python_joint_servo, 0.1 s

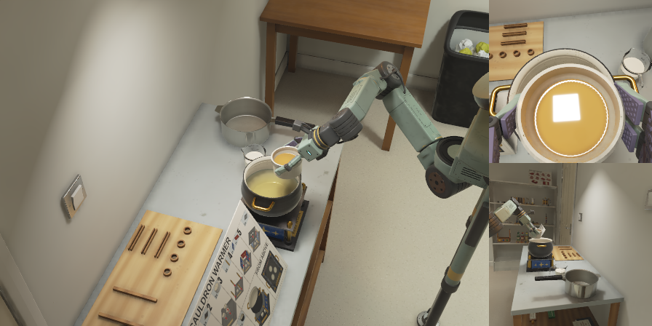R joints 29 114 -62 117 -96 95 83, 663 254 273, 63 15 -76, 16 -99 -7, 91. Torso joints 609. Base. Camera 147 1339 1506, 36 -59 -72, -86 -51 -1
arm.servo_j([0.514, 1.983, -1.076, 2.042, -1.676, 1.658, 1.457])
arm.gripper.move(0.091)
torso.move(0.609)
base.move(0.000, 0.000, 0.000)

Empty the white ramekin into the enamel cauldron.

arm.servo_j([0.380, 1.984, -1.121, 1.983, -1.706, 1.738, 1.564])
arm.gripper.move(0.080)
torso.move(0.611)
